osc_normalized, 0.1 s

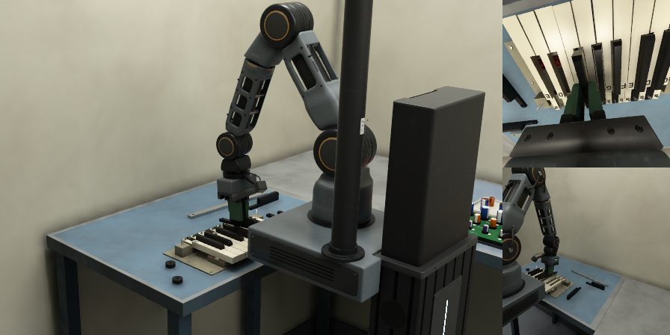R 346 42 77, -10 -1 -100, 1 100 -1, 11. Base. Camera -786 1279 735, 63 -71 -30, -75 -67 2

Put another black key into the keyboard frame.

[0.001, -0.001, -0.008, 0.000, 0.000, 0.000, 1.00, 0.000, 0.000, 0.000]
